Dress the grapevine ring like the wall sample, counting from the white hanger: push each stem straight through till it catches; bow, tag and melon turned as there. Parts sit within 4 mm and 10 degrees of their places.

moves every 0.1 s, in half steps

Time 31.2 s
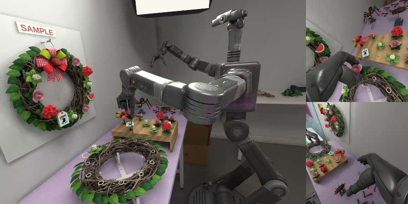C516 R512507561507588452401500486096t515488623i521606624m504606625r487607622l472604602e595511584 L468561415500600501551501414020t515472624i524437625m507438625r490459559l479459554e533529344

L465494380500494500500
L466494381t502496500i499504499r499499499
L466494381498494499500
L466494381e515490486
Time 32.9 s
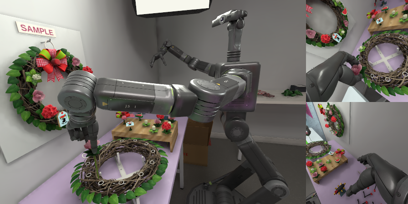C516 R512507561507588452401500486096t515488623i521606624m504606625r487607622l472604602e595511584 L449562349500600500557500418018t515471624i523438625m507439625r490459559l479459554e533527344

hold
hold
L503496503
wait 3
L503500510
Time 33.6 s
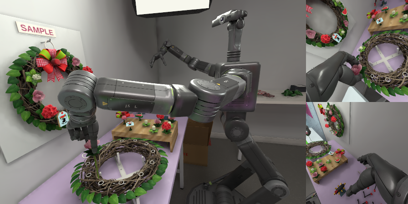C516 R512507561507588452401500486096t515488623i521606624m504606625r487607622l472604602e595511584 L449561349500600500557500418018t515471624i523438625m507439625r490459559l479459554e533527344

L503502516
L503504516
L502508507
L501512503
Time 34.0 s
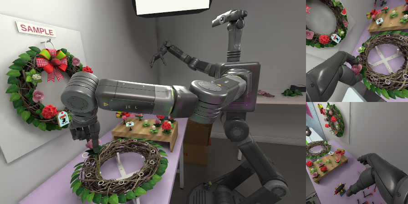C516 R512507561507588452401500486096t515488623i521606624m504606625r487607622l472604602e595511584 L449562352500600500557500418018t515471624i523438625m507439625r490459559l479459554e534528343

L502516501
L502520501
L504526499t502497500m499502500
L505540497
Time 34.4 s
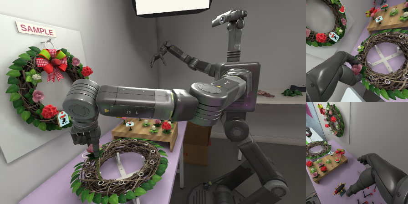C516 R512507561507588452401500486096t515488623i521606624m504606625r487607622l472604602e595511584 L449567352500600500557500418017t515471624i523438625m506439625r490459559l479459554e534530342

L506554496e506514494
L504564493t500496499i500504499m500502499e506516496
L504566493
L506562496
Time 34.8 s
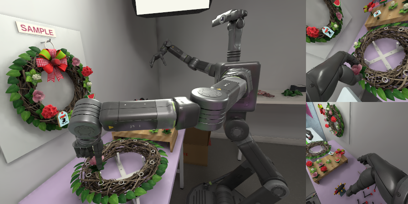C516 R512507561507588452401500486096t515488623i521606624m504606625r487607622l472604602e595511584 L449578351500600500557500418017t516471624i524439625m506440625r490459559l479459554e536533342

L505552497
L503538497
L503530499
L502520501
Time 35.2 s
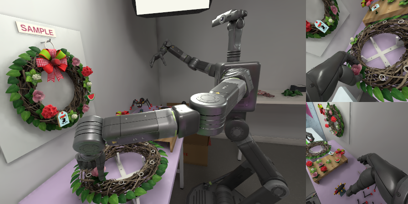C516 R512507561507588452401500486096t515488623i521606624m504606625r487607622l472604602e595511584 L449588350500600500557500418017t515472624i524439625m506440625r490459559l479459554e536537342

L504514501
L502508501
L502508501
L501510503
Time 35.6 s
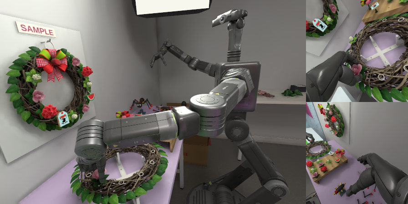C516 R513507561507588452401500486096t515488623i521606624m504606625r487607622l472604602e595511584 L449590350500600500558500418017t515472624i524438625m506441625r490459559l479459554e536538342

L501512503
hold
L502512501
L502506501
L502498501
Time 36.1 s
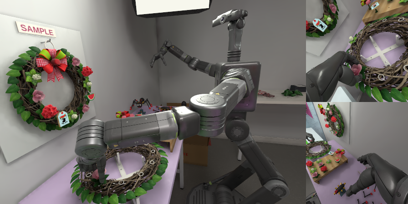C516 R513507561507588452401500486096t515488623i521606624m504606625r487607622l472604602e595511584 L449590350500600500558500418017t515472624i524438625m506441625r490459559l479459554e536538342

hold
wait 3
L501496503t501497500i500502500
Lt500499500i500501500
L501494503t500501500i500499500m500499500
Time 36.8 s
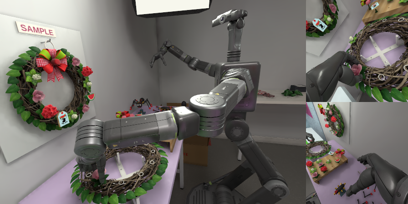C516 R512507561507588452401500486096t515488623i521606624m504606625r487607622l472604602e595511584 L449590350500600500557500418019t515473624i524438625m506441625r490459559l479459554e536537342

L504492501t500501500i500498500m500498500
Lt500502500i500497500m500497500
L502490501t500502500i500497500m500497500
Lt500509500i500489500m500486500r500500502l500500502
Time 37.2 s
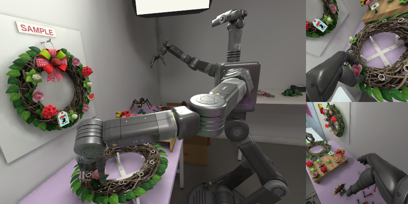C516 R512507561507588452401500486096t515488623i521606624m504606625r487607622l472604602e595511584 L449590350500600500557500418027t515477624i524434625m506437625r490459559l479459554e536537342

L502490501t500516500i500485500m500481500r500500503l500502503
L504478501t500520499i500483500m500475499r500500504
L504462501t500518500i500483500m500481500l501501503
L508432509500502500500t500514500i500485500m500486500r500500502
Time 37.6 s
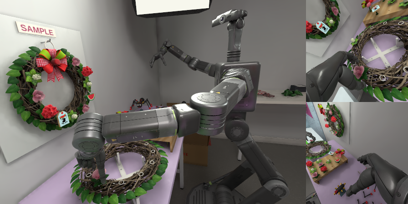C516 R512507561507588452401500486096t515488623i521606624m504606625r487607622l472604602e595511584 L449585350500600500557500418074t515499624i524412626m506409625r490459563l479461558e536536342

L517416518500504500500t500506501r500500502
L537424546500508500500t500501500l500500502
L558452571500512500500e550478458
L571478590500514500500r500501501
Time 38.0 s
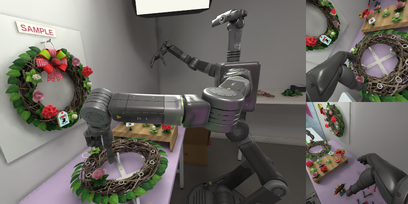C516 R512507561507588452401500486096t515488623i521606624m504606625r487607622l472604602e595511584 L457573360500600499552500415082t515502624i524405626m506405625r490459565l478461560e542532336

L575492591500514500500
L574500593503516499500r500501501
L572502592503518499500
L572502594503518499500
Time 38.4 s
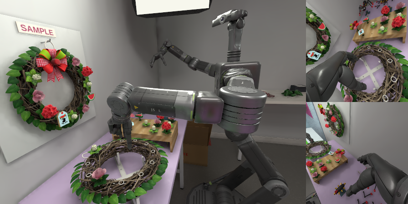C516 R512507561507588452401500486096t515488623i521606624m504606625r487607622l472604602e595511584 L471573378500600500543500410082t515502624i524405626m506405625r490460566l478461560e550530331

L574500593500518500500
L574500593500518500500
L573500590500518500500
L572502592503518499500
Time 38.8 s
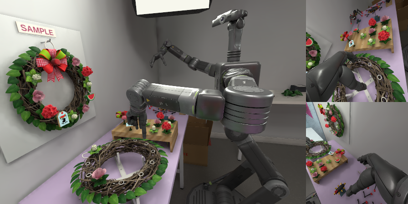C516 R512507561507588452401500486096t515488623i521606624m504606625r487607622l472604602e595511584 L484573396499600499531499405082t515502624i524405626m506405625r490460566l478461560e553530329

L572502592503518499500
L572502592501518498500
L572500592500518500500
L572500592500516500500e471504518
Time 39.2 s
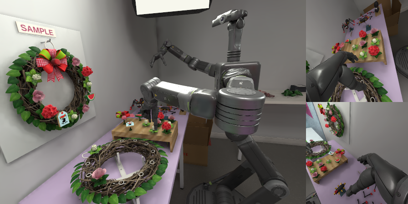C516 R512507561507588452401500486096t515488623i521606624m504606625r487607622l472604602e595511584 L496574412500600499521500402082t515502624i524405626m506405625r490460566l478461560e550531331

L571502590500516500500e465502522
L570502587500514500500
L567504584502512501500
L553504567503508499500
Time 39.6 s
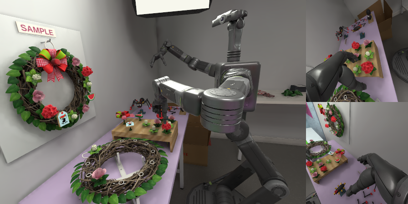C516 R512507562507588452401500486096t515488623i521606624m504606625r487607622l472604602e595511584 L511575432499600500511500401082t515502624i524405626m506405625r490460566l478461560e542532336

L536506544503506499500
L517504518
hold
L501498498500500500500
hold
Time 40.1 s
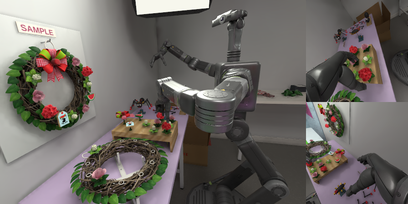C516 R512507561507588452401500486096t515488623i521606624m504606625r487607622l472604602e595511584 L514576436500600500509500400082t515502624i524405625m506405625r490460566l478461560e539534339

hold
L503514499t500494500i499505500m500506500
L501534498t500489500i499511500m500512501
L501562496t500488500i500511500m500512501
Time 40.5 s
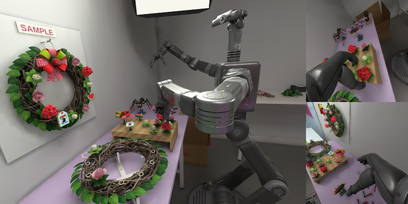C516 R512507562507588452401500486096t515488623i521606624m504606625r487607622l472604602e595511584 L514580436500600500509500400066t515494624i523413626m506413625r490460566l478461560e539534339

L501576496t500489500i500511500m500512500
L501572496t500489500i500512500m500512500
L501552496499500502500t500490500i500506500m500505500
L501528498t500503500i500505500m501500500
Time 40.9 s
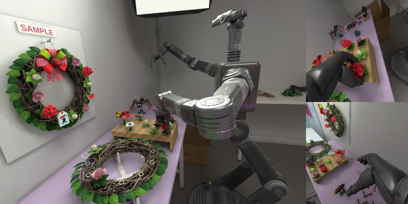C516 R512507562507588452401500486096t515488623i521606624m504606625r487607622l472604602e595511584 L514593435500600500509500400044t515483625i524424626m506424626r490460566l478461560e540538339

L503510499t500500499i500502499m500501499l500500499
Lt500494499i500506499m500506499r500500497l501500498
Lt500490499m500507499l501500497
Lr500500497
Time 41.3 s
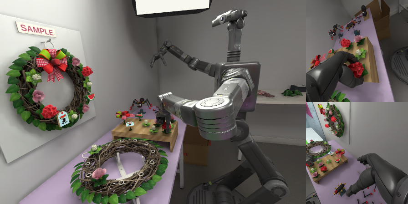C516 R512507562507588452401500486096t515488623i521606624m504606625r487607622l472604602e595511584 L514593435500600500509500400039t515481624i524427625m506428625r490460564l479461558e540539339

Lt501493499i499505499m500504499r500500497l501499497
Li499506499r500500497
Lr500500497l500500498
Lr500499497l500500498
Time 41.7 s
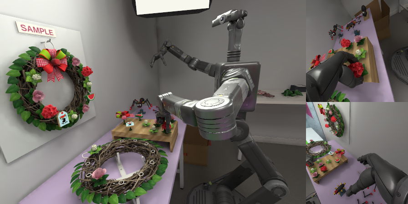C516 R512507562507588452401500486096t515488623i521606624m504606625r487607622l472604602e595511584 L514593435500600500509500400036t515480624i524429625m506430624r490460560l479461554e540539339

Lt500495500m500502500l500500498
Lt500496500i500504500m500501500l500499498
Lr500499499l500499499
hold
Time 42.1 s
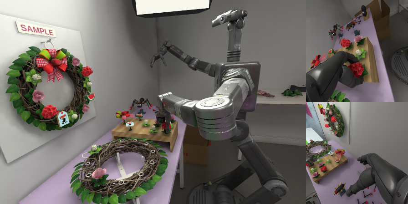C516 R512507562507588452401500486096t515488623i521606624m504606625r487607622l472604602e595511584 L514593435500600500509500400036t515481624i524429625m506430625r490459558l478460552e540539339

Lt501494500m500502500
hold
Lt501495500r500500501l500500501
Lt501497500
L501500498m500501500r500500502l501500502
Lt500497499i499503500
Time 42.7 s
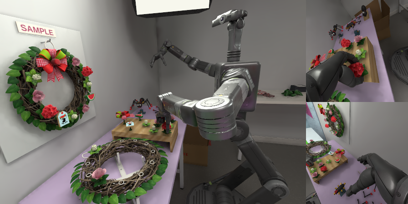C516 R512507562507588452401500486096t515488623i521606624m504606625r487607622l472604602e595511584 L514593435499600500509500400036t515481625i524429625m506430625r490459559l478459554e540539339

Lt500498499i499502500r500500502l501501502
Lm500499500r500501502l500501502
Lt500499500r500501502
Lm500500499r500500502l500500502
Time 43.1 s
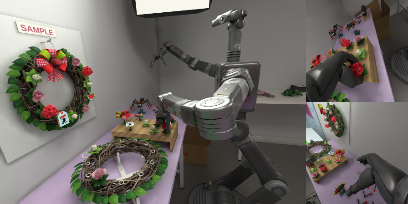C516 R512507562507588452401500486096t515488623i521606624m504606625r487607622l472604602e595511584 L514594435500600500509500400036t515481624i523429626m506430625r490459562l479460556e540539338

L503488499i500501500m500501500
L503472499t500499500r500500502
L501444498l500500501
L501412498t500499500
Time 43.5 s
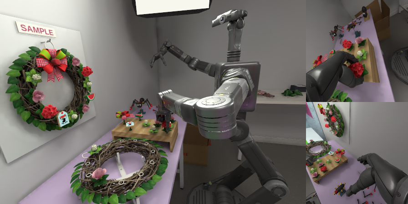C516 R512507562507588452401500486096t515488623i521606624m504606625r487607622l472604602e595511584 L514589435500600500509500400037t515481624i523429626m506430625r490459563l479460558e540537338

L499388497500498500500
L498378493500494500500
L488394473500490500500e510464489
L469422441500488500500t500499500r500500501
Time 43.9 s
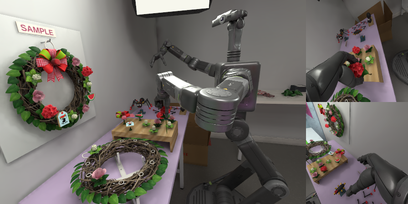C516 R512507562507588452401500486096t515488623i521606624m504606625r487607622l472604602e595511584 L513569434499600500511500401037t515482624i523429626m506430625r490459564l478460558e540531337

L452454412501486498500
L444476397501482498500
L442490390500480500500
L442494392500480500500
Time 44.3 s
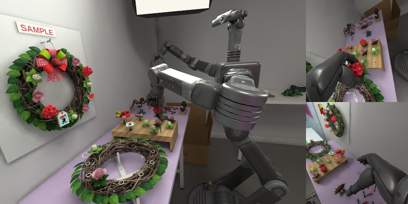C516 R512507561507588452401500486096t515488623i521606624m504606625r487607622l472604602e595511584 L504561417500600500522500402037t515482624i523429626m506430625r490459564l478460558e551528330

L441494393498480499500
L440494395498480499500
L442496396500480500500
L441496393500480500500
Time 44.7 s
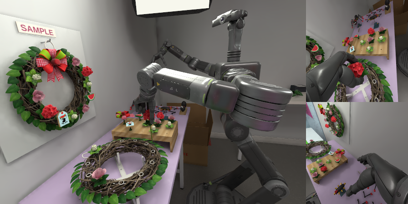C516 R513507561507588452401500486096t515488623i521606624m504606625r487607622l472604602e595511584 L491560394500600500536500407037t515482624i523429626m506430625r490459564l478460558e559527326

L442496392499480502500
L443494394497480501500
L443494394498482499500
L442494398500482500500
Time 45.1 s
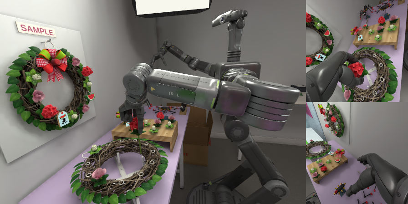C516 R513507561507588452401500486096t515488623i521606624m504606625r487607622l472604602e595511584 L480559372500600500548500413037t515482624i523429626m506430625r490459564l478460558e560527326

L440496395500484500500
L444502399497486501500
L451506414497490501500
L466512440
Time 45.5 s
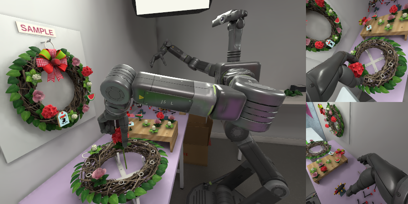C516 R512507561507588452401500486096t515488623i521606624m504606625r487607622l472604602e595511584 L470560354500600500556500417037t515482624i523429626m506430625r490459564l478460558e555528328

L482512466
hold
hold
L503496503
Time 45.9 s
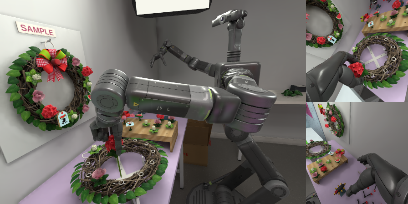C516 R512507561507588452401500486096t515488623i521606624m504606625r487607622l472604602e595511584 L467562348500600500557500418037t515482624i523429626m506430625r490459564l478460558e553529329

L502496501500498500500
hold
hold
hold
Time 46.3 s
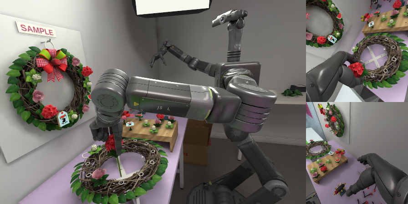C516 R512507561507588452401500486096t515488623i521606624m504606625r487607622l472604602e595511584 L467562348500600500558500418037t515482624i523429626m506430625r490459564l478460558e553529329

hold
L503496503
L503496505
hold
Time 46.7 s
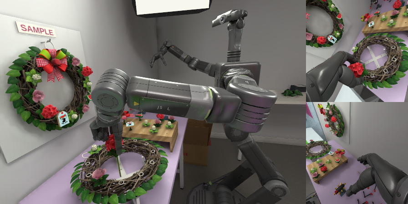C516 R512507561507588452401500486096t515488623i521606624m504606625r487607622l472604602e595511584 L467562348500600500558500418037t515482624i523429626m506430625r490459565l478460558e553529329

hold
hold
L502506501
L503516499
L503528499
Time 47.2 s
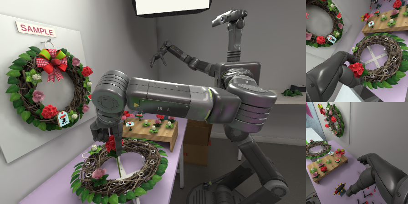C516 R512507561507588452401500486096t515488623i521606624m504606625r487607622l472604602e595511584 L467563348500600500558500418037t515482624i523429626m506430625r490459565l478460558e553529329

L502536501
L501548503
L501556503
L503564505
